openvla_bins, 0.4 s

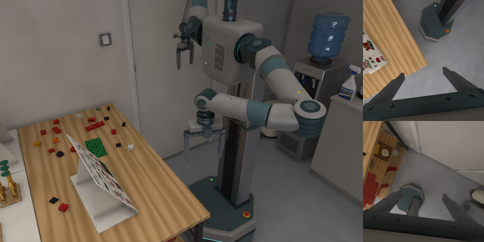R 27 -401 1968, 0 85 53, 65 -40 65, 128. L 90 144 1130, 0 85 53, 98 -10 15, 128. Base. Camera 1030, 0 -85 -53

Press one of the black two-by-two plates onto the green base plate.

128 128 128 128 128 128 255 128 128 128 128 128 128 255 150 124 89
